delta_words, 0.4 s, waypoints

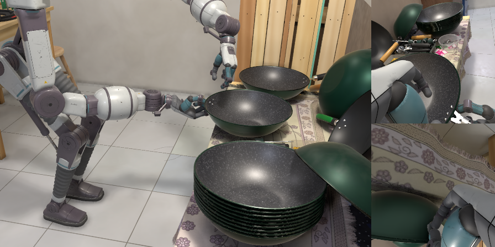R 111 709 1576, 84 -50 -20, 54 79 28, 0, tips 25 47 133, 27 69 135, 9 55 81. L 151 631 1605, -31 95 -4, -42 -10 90, 34, tips 23 -22 138, 23 -97 145, 8 -55 93. Base. Camera 1347, 1 46 89, 100 -2 0

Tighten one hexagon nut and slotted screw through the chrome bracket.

R right 0 tipaway 0t500502499i500498499m500500501 L right 9 down 2 near 15 tipaway 13 ccw 3 tipleft 12 close 19t501487495i503516490m500501501 B500500500
